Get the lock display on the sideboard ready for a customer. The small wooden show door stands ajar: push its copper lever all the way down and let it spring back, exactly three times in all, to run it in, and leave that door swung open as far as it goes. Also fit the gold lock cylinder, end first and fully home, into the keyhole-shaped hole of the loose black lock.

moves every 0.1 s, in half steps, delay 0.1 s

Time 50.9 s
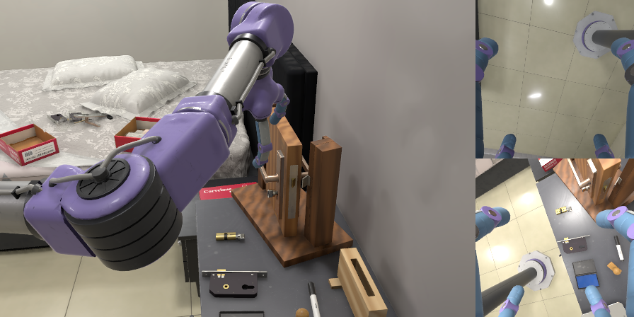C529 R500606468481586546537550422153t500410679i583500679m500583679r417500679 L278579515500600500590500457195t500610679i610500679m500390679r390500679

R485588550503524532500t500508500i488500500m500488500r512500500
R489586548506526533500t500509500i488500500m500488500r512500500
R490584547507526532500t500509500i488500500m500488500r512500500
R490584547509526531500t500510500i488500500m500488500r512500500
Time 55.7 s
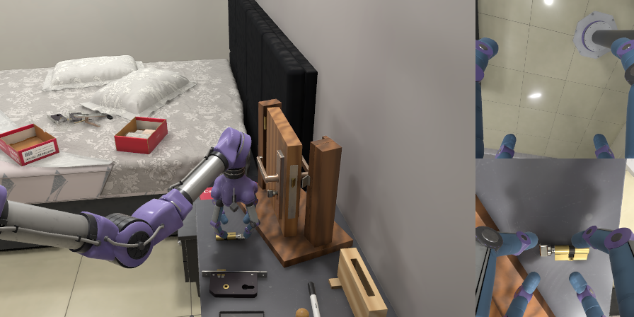C529 R496703514500600500429500570073t500454679i546500679m500546679r454500679 L277579516500600500591500457195t500610679i610500679m500390679r390500679

R501514502t500505498i494500498m500494498r506500498
R500524504t500501500i499500500m500499500r501500500
R500528504t500504499i495500499m500495499r505500499
R500528504t500499501i501500501m500501501r499500501
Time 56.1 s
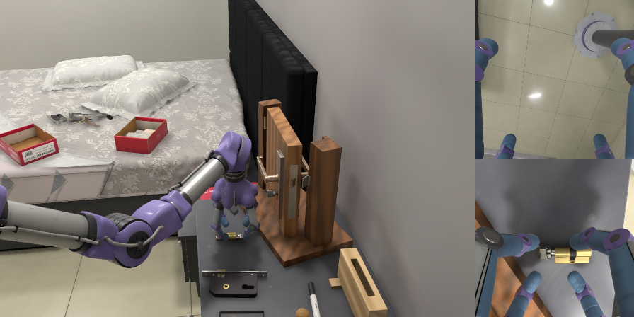C529 R496708514500600500429500570067t500457679i543500678m500543678r457500678 L277579516500600500591500457195t500610679i610500679m500390679r390500679

R500524504t500503499i496500499m500495499r504500499
R500518504t500499501i502500501m500501501r499500501
R501514502t500499500
R501510502
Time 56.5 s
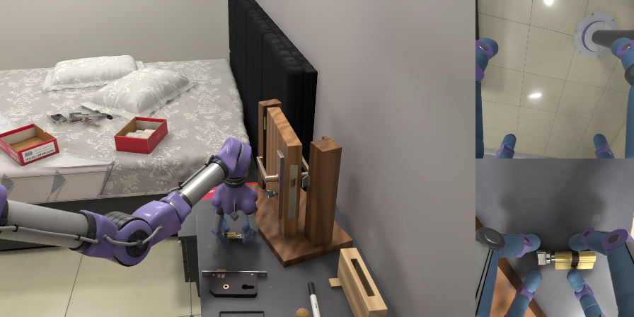C529 R496712515500600500429500570065t500457679i542500679m500541679r458500679 L277579516500600500591500457195t500610679i610500679m500390679r390500679

R501508502i501500500m500502500
Rm500502500
R500502500
hold
hold
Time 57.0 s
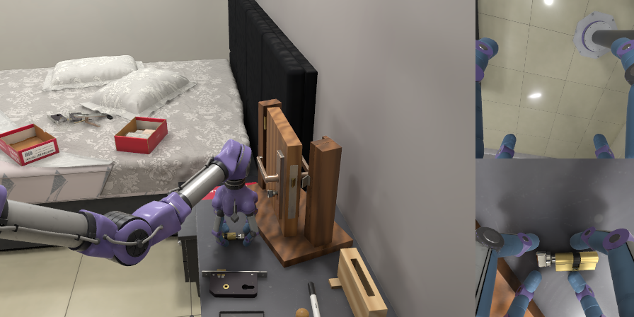C529 R496713515500600500429500570068t500457679i543500679m500544679r457500679 L277579516500600500591500457195t500610679i610500679m500390679r390500679

Rt500501500i499500500m500499500r501500500
Rt500505500i495500500m500495500r505500500
hold
Rt500505500i495500500m500495500r505500500
Rt500505500i495500500m500501500r505500500
Ri495500500m500501500r505500500
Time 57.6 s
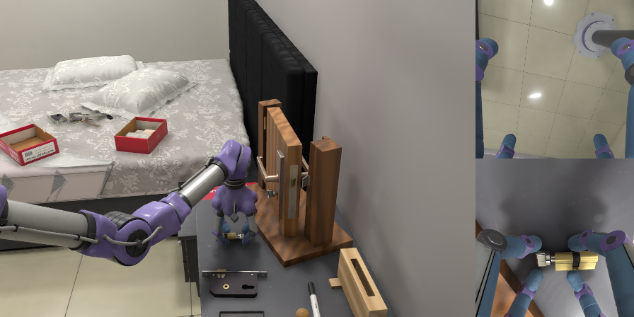C529 R496713515500600500429500570058t500462679i538500679m500540679r462500679 L277579516500600500591500457195t500610679i610500679m500390679r390500679

Rt500504500i495500500r505500500
Rt500505500i495500500r505500500
Rt500505500i495500500r505500500
Rt500505500i495500500r505500500
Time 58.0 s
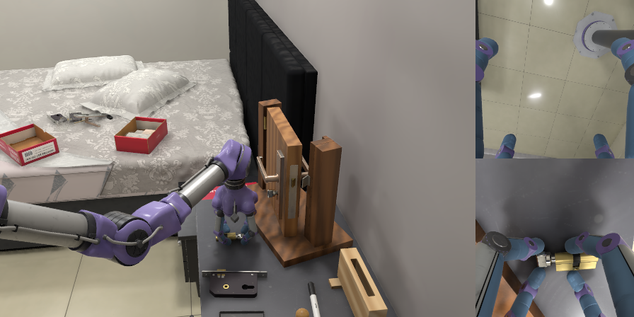C529 R496713515500600500429500570054t500468679i532500679m500541679r468500679 L277579516500600500591500457195t500610679i610500679m500390679r390500679

Rt500500499i495500500r505500500
Rt500499500i494500500r500500499
Rt500503499i497500498m500496499r504500498
Rt500507498i493500496m501491497r509500496
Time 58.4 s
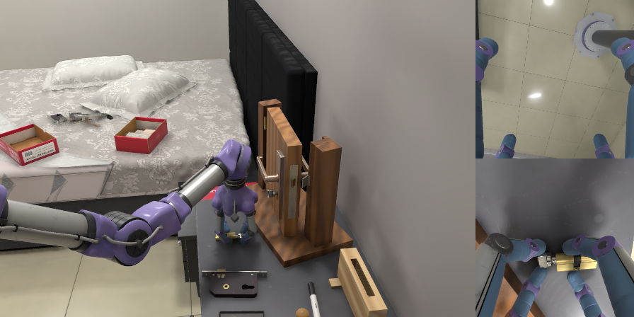C529 R496713515500600500429500570054t500468679i528500680m499541679r469500679 L277579516500600500591500457195t500610679i610500679m500390679r390500679

Rt500510496i489500494m501487495r514500494
Rm501487495
Ri490502496r511498495
hold
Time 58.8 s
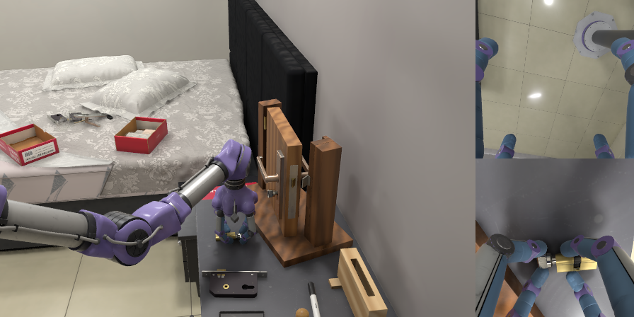C529 R496713515500600500429500570049t500471678i526498677m499539678r473502678 L277579516500600500591500457195t500610679i610500679m500390679r390500679

Ri492503496
Rr510497495
R498498501500498496500
R496496502501496488500
R493492504503492479500
